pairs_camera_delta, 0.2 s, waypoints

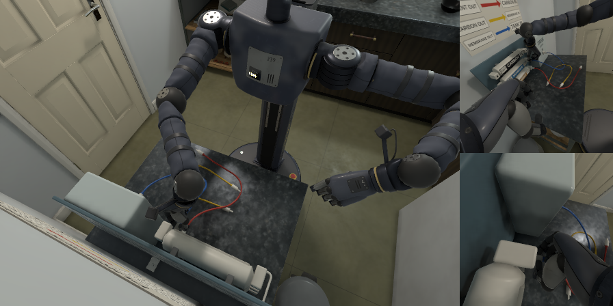R -152 231 736, 16 88 45, -71 -22 67, 0, tips 12 38 104, 18 61 108, 7 45 63, -10 42 56, -22 42 51. L 262 91 681, -17 22 96, 95 -23 22, 20, tips 17 -22 107, 17 -71 107, 7 -44 74, -10 -40 66, -21 -39 60. Base. Camera 855, -4 -56 -83

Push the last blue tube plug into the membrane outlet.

R: position x=-4 y=+10 z=-8 rotation rx=-0.1 ry=-0.1 rz=+0.0 thumb thumb_x=+10 thumb_y=+25 thumb_z=-20 index index_x=+8 index_y=-31 index_z=-23 middle middle_x=+0 middle_y=+0 middle_z=+0 ring ring_x=+0 ring_y=+0 ring_z=+0 little little_x=+0 little_y=+0 little_z=+0 | L: position x=-1 y=+3 z=-1 rotation rx=+0.2 ry=+0.0 rz=+0.0 grip=+1 thumb thumb_x=+0 thumb_y=+0 thumb_z=+0 index index_x=+0 index_y=+0 index_z=+0 middle middle_x=+0 middle_y=+0 middle_z=+0 ring ring_x=+0 ring_y=+0 ring_z=+0 little little_x=+1 little_y=+0 little_z=-1
